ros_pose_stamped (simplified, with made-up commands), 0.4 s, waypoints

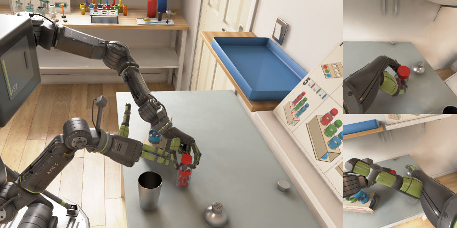R 483 -104 956, 20 67 -71, 96 -29 0, 96, tips 123 4 33, 26 143 97, 4 153 102, -10 38 59, -27 36 54. L 640 -49 858, 19 -68 -71, -96 -27 0, 41, tips 15 -17 124, 24 -72 126, 6 -74 125, -10 -43 56, -22 -42 51. Base. Camera 578 -835 1610, -1 82 -57, 99 7 9
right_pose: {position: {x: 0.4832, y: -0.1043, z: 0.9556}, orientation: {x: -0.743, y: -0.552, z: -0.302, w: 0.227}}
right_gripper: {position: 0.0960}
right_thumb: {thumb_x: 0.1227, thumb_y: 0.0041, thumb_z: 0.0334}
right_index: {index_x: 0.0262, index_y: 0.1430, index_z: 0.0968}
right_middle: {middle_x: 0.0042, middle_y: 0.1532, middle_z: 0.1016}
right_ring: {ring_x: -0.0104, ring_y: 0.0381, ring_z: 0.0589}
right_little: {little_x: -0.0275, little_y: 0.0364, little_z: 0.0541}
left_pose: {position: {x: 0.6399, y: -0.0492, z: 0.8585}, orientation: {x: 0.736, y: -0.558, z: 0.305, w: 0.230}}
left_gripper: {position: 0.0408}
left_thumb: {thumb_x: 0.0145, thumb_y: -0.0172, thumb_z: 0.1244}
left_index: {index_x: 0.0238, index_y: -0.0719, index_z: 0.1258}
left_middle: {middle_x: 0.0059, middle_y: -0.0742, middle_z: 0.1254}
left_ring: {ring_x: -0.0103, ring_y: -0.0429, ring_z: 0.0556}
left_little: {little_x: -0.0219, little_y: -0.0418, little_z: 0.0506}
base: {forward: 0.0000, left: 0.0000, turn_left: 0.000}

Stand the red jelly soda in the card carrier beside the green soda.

right_pose: {position: {x: 0.4833, y: -0.1042, z: 0.9555}, orientation: {x: -0.743, y: -0.552, z: -0.302, w: 0.227}}
right_thumb: {thumb_x: 0.1222, thumb_y: 0.0037, thumb_z: 0.0333}
right_index: {index_x: 0.0257, index_y: 0.1431, index_z: 0.0969}
right_ring: {ring_x: -0.0104, ring_y: 0.0382, ring_z: 0.0589}
right_little: {little_x: -0.0273, little_y: 0.0365, little_z: 0.0542}
left_pose: {position: {x: 0.6385, y: -0.0403, z: 0.8795}, orientation: {x: 0.741, y: -0.553, z: 0.305, w: 0.228}}
left_gripper: {position: 0.0255}
left_thumb: {thumb_x: 0.0166, thumb_y: -0.0342, thumb_z: 0.1214}
left_index: {index_x: 0.0228, index_y: -0.0630, index_z: 0.1242}
left_middle: {middle_x: 0.0058, middle_y: -0.0668, middle_z: 0.1234}
left_ring: {ring_x: -0.0106, ring_y: -0.0434, ring_z: 0.0555}
left_little: {little_x: -0.0215, little_y: -0.0419, little_z: 0.0504}
